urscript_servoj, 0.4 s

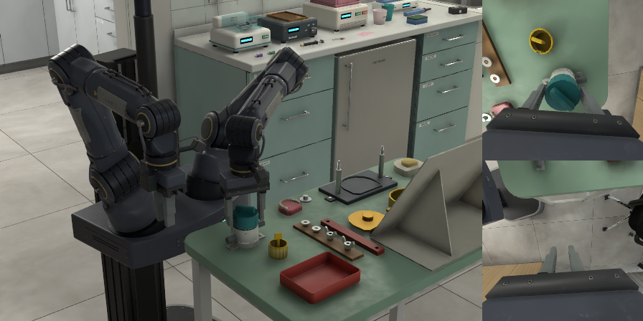R joints 7 6 0 89 -20 83 -83, 408 -347 1029, 0 0 -100, 98 -20 0, 23. L joints -20 50 40 83 -42 79 -137, 409 -97 928, 1 0 -100, -46 -89 0, 69. Torso joints 426. Camera 1432 -1236 1742, -62 68 -40, 74 67 -1
servoj([0.1266, 0.1072, 0.0078, 1.5494, -0.3496, 1.4438, -1.4533]) # right
rq_move(202) # right
servoj([-0.3555, 0.8681, 0.6930, 1.4432, -0.7405, 1.3712, -2.3896]) # left
rq_move(96) # left
set_torso([0.426])

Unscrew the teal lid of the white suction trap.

servoj([-0.3586, 0.8703, 0.6901, 1.4411, -0.7394, 1.3710, -2.3816]) # left
rq_move(144) # left
